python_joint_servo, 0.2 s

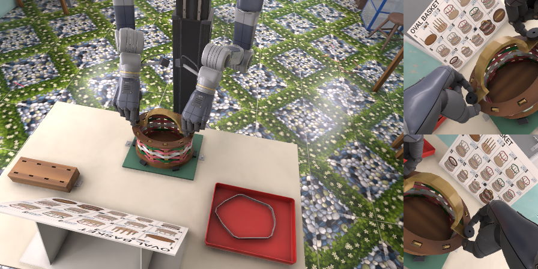R joints 37 3 -62 117 -10 -83 19, 413 -90 149, -1 0 -100, 100 8 -1, 14, tips 14 27 124, 15 69 125, 6 44 66, -10 41 58, -22 40 53. L joints 2 1 -19 116 0 -81 2, 417 93 149, -1 0 -100, -96 27 0, 14, tips 16 -27 124, 15 -68 125, 6 -44 67, -9 -40 59, -22 -39 53. Torso joints 660. Base. Camera 977 170 813, -63 -5 -77, -16 98 7
right.servo_j([0.646, 0.045, -1.076, 2.036, -0.172, -1.457, 0.330])
right.gripper.move(0.014)
right.move_thumb(0.014, 0.027, 0.124)
right.move_index(0.015, 0.069, 0.125)
right.move_middle(0.006, 0.044, 0.066)
right.move_ring(-0.010, 0.041, 0.058)
right.move_little(-0.022, 0.040, 0.053)
left.servo_j([0.033, 0.024, -0.335, 2.032, -0.008, -1.413, 0.035])
left.gripper.move(0.014)
left.move_thumb(0.016, -0.027, 0.124)
left.move_index(0.015, -0.068, 0.125)
left.move_middle(0.006, -0.044, 0.067)
left.move_ring(-0.009, -0.040, 0.059)
left.move_little(-0.022, -0.039, 0.053)
torso.move(0.660)
base.move(0.000, 0.000, 0.000)

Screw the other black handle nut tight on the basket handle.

right.servo_j([0.740, 0.067, -0.982, 2.019, 0.208, -1.427, -0.211])
right.gripper.move(0.013)
right.move_thumb(0.013, 0.028, 0.124)
right.move_index(0.015, 0.067, 0.125)
right.move_middle(0.006, 0.044, 0.065)
left.servo_j([-0.083, 0.066, -0.423, 1.998, -0.350, -1.531, 0.590])
left.gripper.move(0.011)
left.move_thumb(0.016, -0.028, 0.124)
left.move_index(0.015, -0.066, 0.125)
left.move_middle(0.006, -0.044, 0.066)
left.move_little(-0.021, -0.039, 0.054)
